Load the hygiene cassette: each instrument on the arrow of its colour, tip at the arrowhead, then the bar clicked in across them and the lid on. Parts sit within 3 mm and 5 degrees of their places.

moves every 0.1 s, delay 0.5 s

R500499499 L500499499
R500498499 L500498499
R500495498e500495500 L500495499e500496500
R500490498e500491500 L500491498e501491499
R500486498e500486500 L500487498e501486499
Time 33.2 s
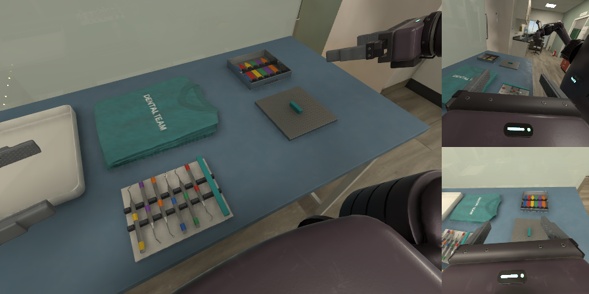C552 R561559359443550566577505563110e616567255 L439563286579507560561494421110e395605186

R500482499e500482500 L500483498e500482499
R500479499e500479501 L500479499e499480501
R500475499e501478502 L500475499e498479503
R500474498e501478503 L499474499e498478503
R499476498e500478502 L499476498e499478501
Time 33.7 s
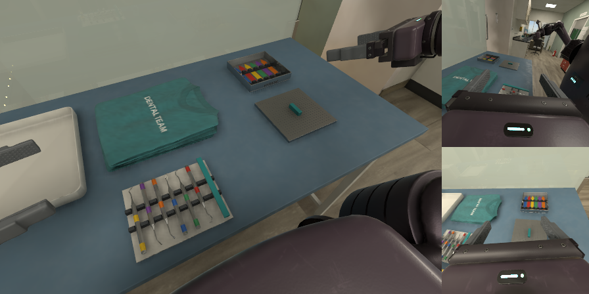C552 R561558359443550566577505563110e616568255 L439562286579507560561494421110e395606186

R499478499e500479500 L500479498e500479499
R500479499e500479500 L500480498e500480499
R501479498e500480500 L500479499e500480500
R500478498e500479500 L500478499e500479501
R500478499e500479500 L500478499e500479500
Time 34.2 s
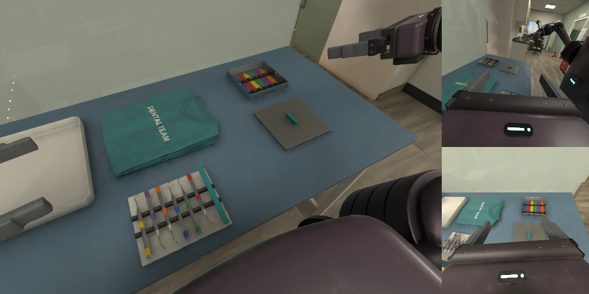C552 R561557359443550565577505563110e616568255 L439561286579507560561494421110e395606187

R500479499e500479500 L500480498e500479499
R500479499e500480500 L500479498e500480500
R500479498e500480500 L500479498e500480500
R500480498e500481500 L500481499e500480499
R499480498e500480500 L500480499e500480500
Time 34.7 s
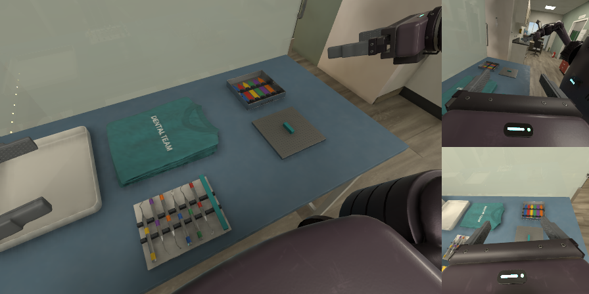C552 R561557359443550566577505563110e616567255 L439561286579507560561494421110e395606187

R499478499e500479501 L500478499e500479501
R500477499e500478501 L500478498e500479500
R500478498e500479500 L500479498e500480500
R500480498e500481499 L500481498e500480499
R500480498e500480500 L499480498e500480500
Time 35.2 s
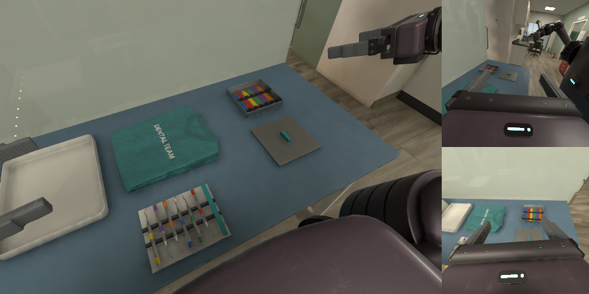C552 R561557359443550566577505563110e616567255 L439561286579507560561494421110e395606187

R500480499e500480500 L499480498e500480500
R500479499e500480500 L500479499e500480500
R500479498e500480501 L500479499e500479500
R500478498e500479500 L500479498e500479500
R500479498e500479500 L500479498e500480500
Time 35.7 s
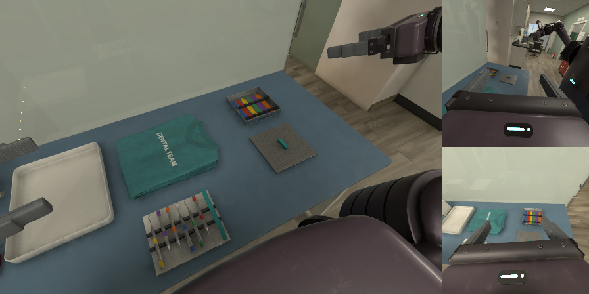C552 R561557359443550566577505563110e616567255 L439561286579507560561494421110e395606187

R500481498e500481500 L500481498e501480499
R500485498e499482498 L500485499e503481497
R500489499e499486498 L500490499e502486498
R500494499e500493500 L500494498e500494499
R500497498
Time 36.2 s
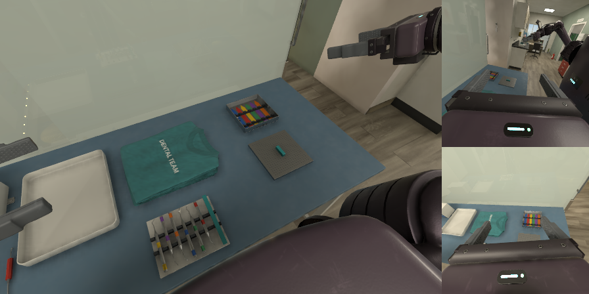C552 R561557359443550566577505563110e616567255 L439561285579507560561494421110e395606187

hold
hold
hold
B499499502
B498493510
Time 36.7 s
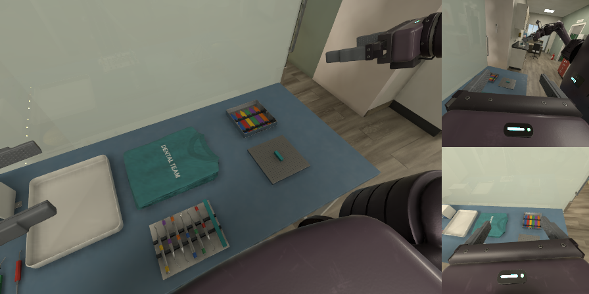C552 R561559359443550566577505563110e616567254 L439563286579507560561494421110e396605186

B495485522
B493477535
B491471546
B489464555
B487459563
B487455569
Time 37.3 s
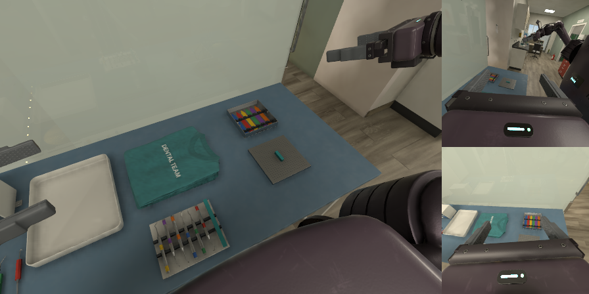C552 R561558359443550566577505563110e617567255 L440562286579507560561494421110e396605186

B487452573
B487451575
B486451575
B487453572
B488456568
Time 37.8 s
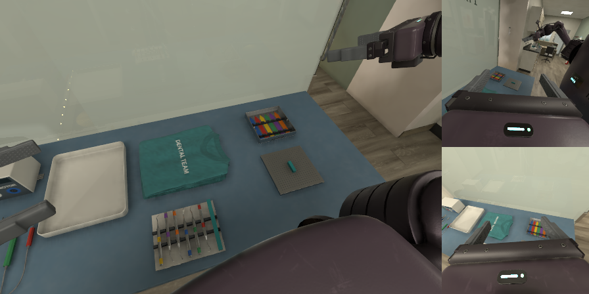C552 R561558359443550566577505563110e616567255 L440562286579507560561494421110e396605186

B489460562
B489466554
B491472544
B493479532
B496487521
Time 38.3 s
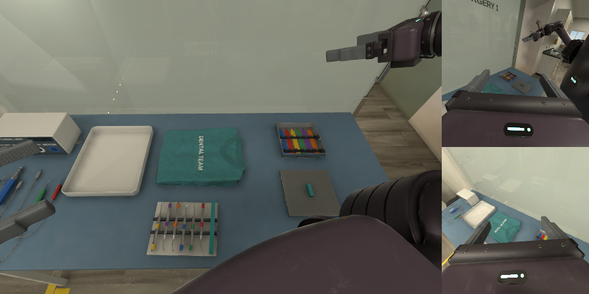C552 R561559359443550565577505563110e615567255 L439562286579507560561494421110e395605186

L498500498 B498495509
hold
hold
hold
hold
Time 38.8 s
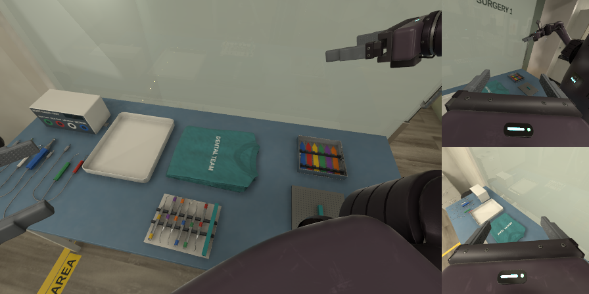C552 R561559359443550565577505563110e615567254 L439562285579507560561494421110e394605186

hold
hold
hold
hold
hold
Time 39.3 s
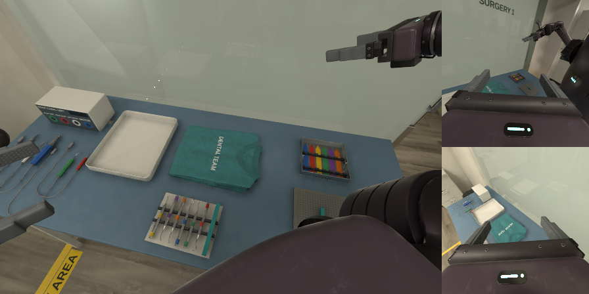C552 R561558359443550566577504563110e616567255 L439563286579507560561494421110e396605186

R492505504500500498460
R483511512501500497460
R473517519501500496460
R465522523501500496500
R458525524502500496500e501494531
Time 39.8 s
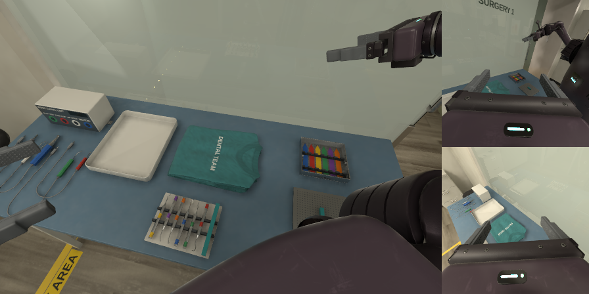C552 R561559359443550566577505563110e616567254 L439562286579507560561494421110e395605186

R453527522503500497460
R450526519503501500460
R448526515502501502460
R446525511501501503464
R445525508501501504500
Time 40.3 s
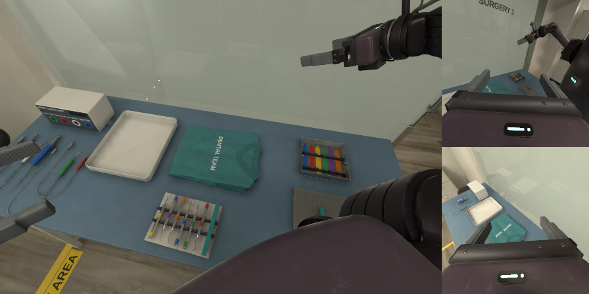C552 R550566368446553566577500564100e617563262 L439562286579507560561494421110e395605186

R445526504501501506500
R445526501501502507500
R445525496500502507500
R445526491499503508500
R446526486498503509500
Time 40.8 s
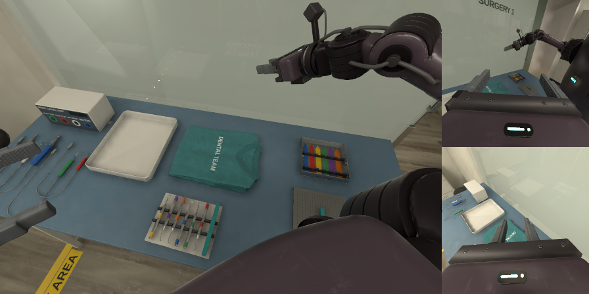C552 R522582378447551568578498563028e615558282 L440563285579507560561494421110e396605186

R447527482497504508500
R450528479496505508500e456504544
R452529475496505507500e452507540
R455529472496506506500
R458531468494507505500
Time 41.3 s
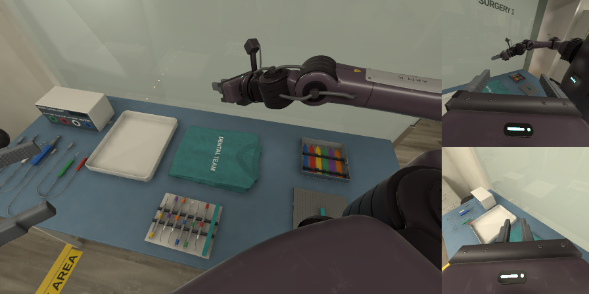C552 R492597378443544570580508560021e604554306 L440563285579507560561494421110e396605185

R462531466493508504500
R465533463493509502500
R470534461493510500500
R474534461493510499500
R478535459492511497500
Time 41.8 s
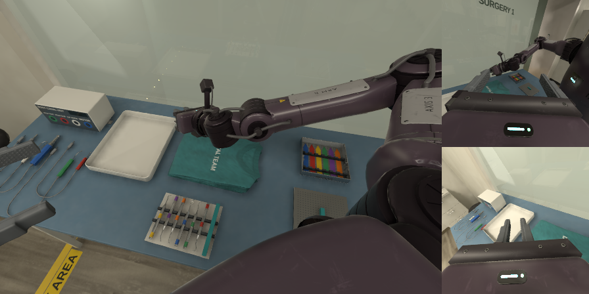C552 R465613366444542572583523551021e580558328 L440562285579507560561494421110e396605185

R482536457491513496500
R486538455491514494500
R489539454491514492500
R492540452491515490500
R495540452491516489500
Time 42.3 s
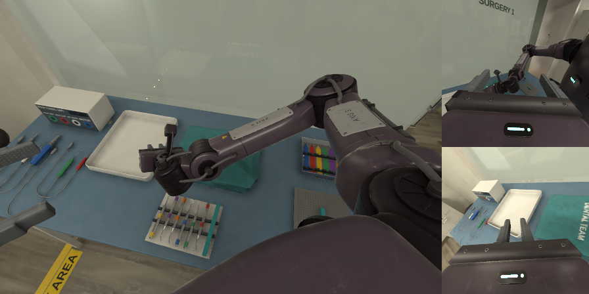C552 R446631346456550575590531531021e552577334 L440562285579507560561494421110e397605185

R499537455491515488500
R502532460492514489500
R503524469494511491500
R503516479496507494500
R503508490498503497500
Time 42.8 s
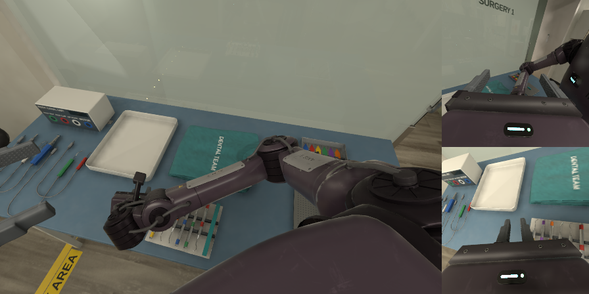C552 R438653322485567573598521501021e530605316 L440562285579507560561494421110e397605186

R502502497499501499500
hold
hold
hold
hold
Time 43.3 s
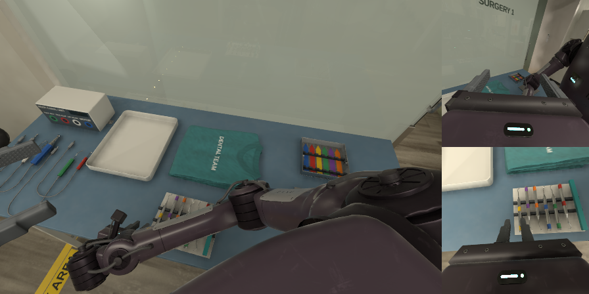C552 R438669303515576563597501476021e516615296 L440562285579507560561494421110e397605186

R501498500
R502498500
hold
hold
hold
R507514508
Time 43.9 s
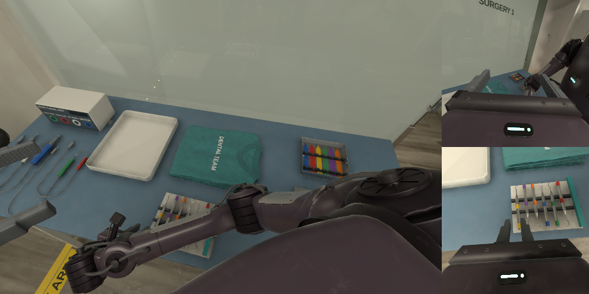C552 R438670302516576563597500475021e515615295 L440562285579507560561494421110e397605186

R512529516
R511531517
R507526512
R505521508
R503516506
R502510504
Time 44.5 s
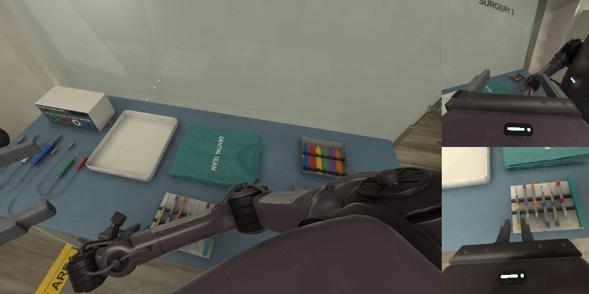C552 R439672303516576563597500475021e516616296 L440562285579507560561494421110e397605186

R502506502500500501487
R501503501
hold
hold
R501499500500500500497
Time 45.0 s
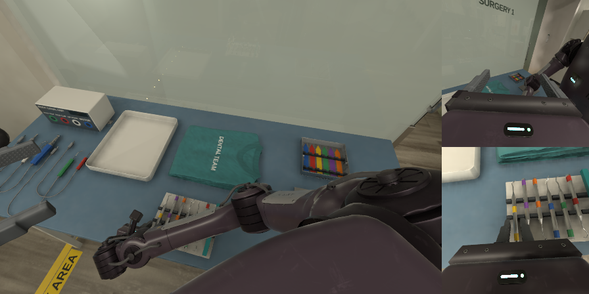C552 R442686310516576563597499475021e518616296 L440562285579507560561494421110e397605186

hold
hold
R502499499
hold
hold
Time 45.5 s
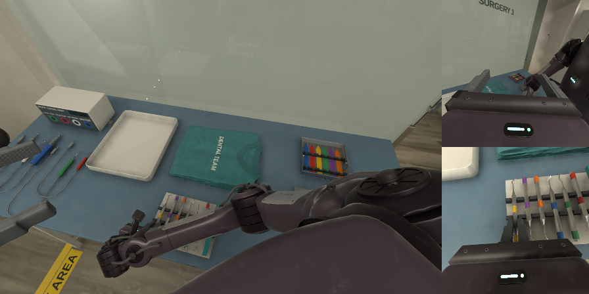C552 R443688311516576563597500475009e518616296 L440562285579507560561494421110e397605186

hold
R501487500
R502475500
R504469501
R510469504
R526476510
R542485516
R552493520e549496520
R556498522e552492519
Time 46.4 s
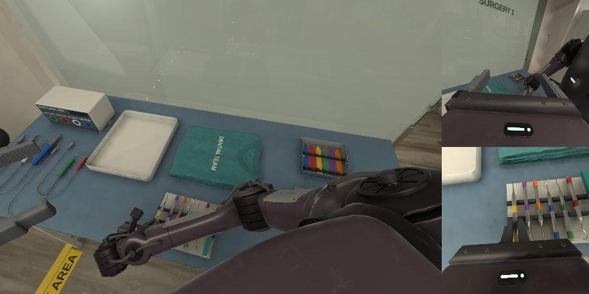C552 R443683311516576563597500475009e519616297 L440562285579507560561494421110e397605186

R556499522e553489514
R555499521e553485510
R555499521500499499500e552482508
R556499522
R556499522
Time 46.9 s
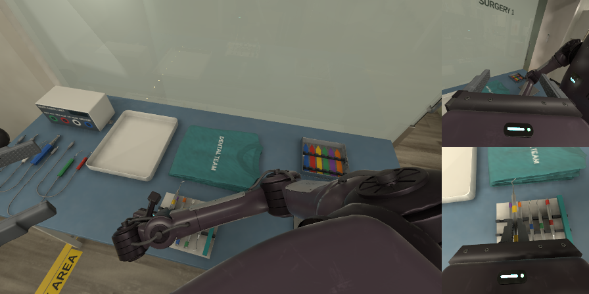C552 R459672317515577562597500476009e537615306 L440562285579507560561494421110e397605186

R556499522
R556499521
R556499521
R555499521
R555499521
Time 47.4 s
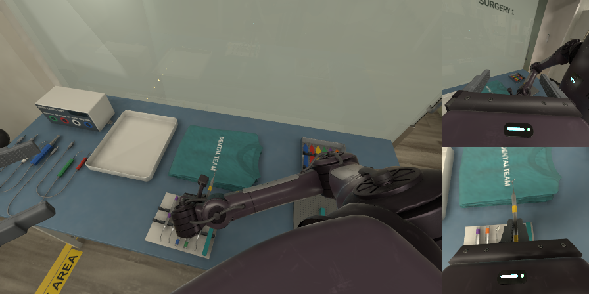C552 R489671330515577562597500477009e567606311 L440562285579507560561494421110e396605186

R555499521
R555499521501499500500
R555499521
R555499522
R555499521
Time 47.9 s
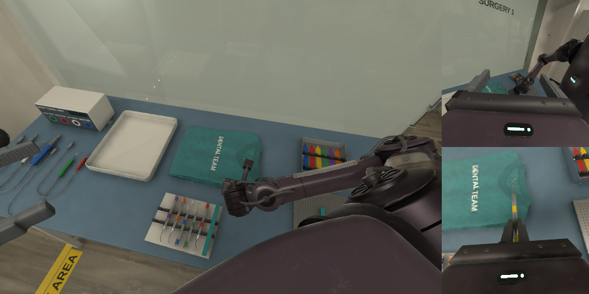C552 R519671342515577562597500476009e592589308 L440562285579507560561494421110e396605186

R554498521
R555498520
R555499520
R555499520
R554498520
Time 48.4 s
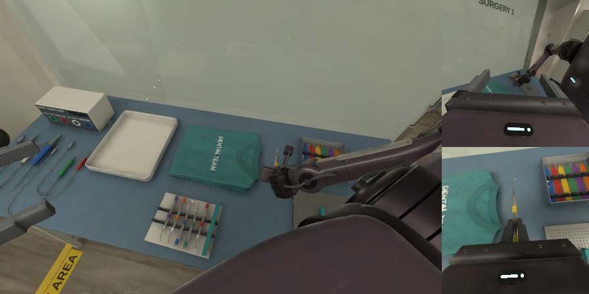C552 R550671355515576563597500478009e604565305 L440562285579507560561494421110e396605186

R554499520500499500500
R552503520
R538514514
R522524506
R509517501
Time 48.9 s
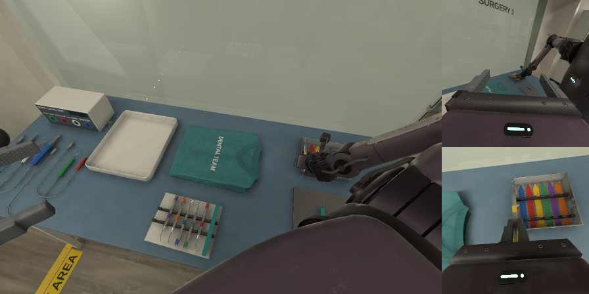C552 R580671367515576563597500477009e604548306 L440562285579507560561494421110e396605186

R501504499
hold
R498499498
R499499498
R495500495
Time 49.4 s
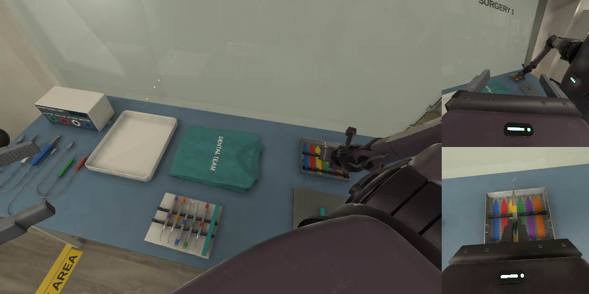C552 R603677376514577563598500478009e604552305 L439562285579507560561494421110e395605186

R491500491
R489500489
R490502490
R494510493
R498518497
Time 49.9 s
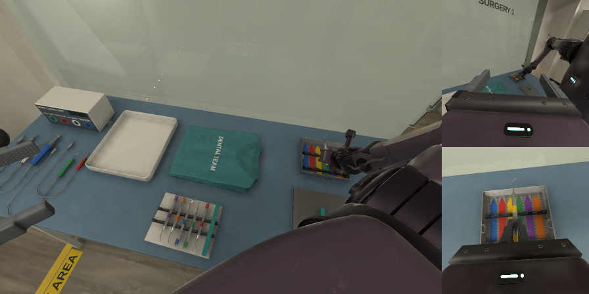C552 R604678376514576563598500478009e605554305 L439562285579507560561494421110e396605186

R500517499
R500512499
R499506499
R499503499500500500508
R499501499
